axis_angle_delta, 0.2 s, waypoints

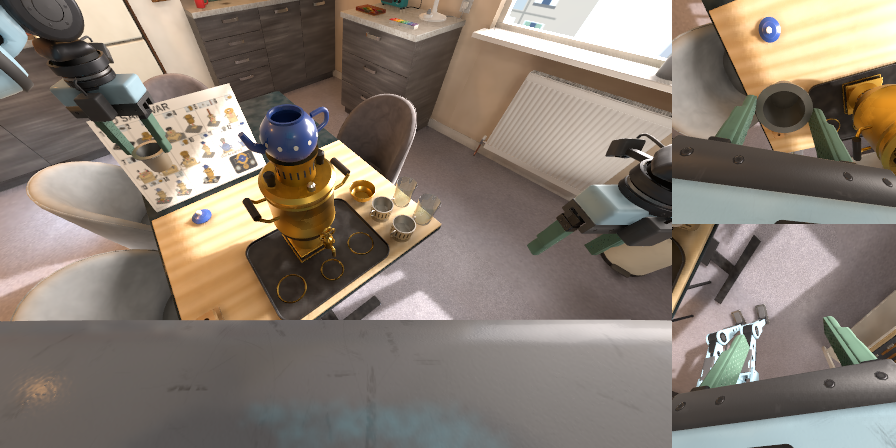R 331 -383 1052, 0 -1 -100, 0 -100 1, 88. L 537 383 1100, 0 0 -100, 11 -99 0, 62. Base. Head 0 54. Camera 146 0 1376, 58 0 -81, 0 -100 0

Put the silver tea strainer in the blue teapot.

right position: 0.0 0.0 0.1; rotation: 0.30 -0.95 -0.01 0.1
left position: -0.4 -3.8 4.1; rotation: -0.55 0.81 -0.20 0.2; gripper: 5.2
base: 0.0 0.0 0.0
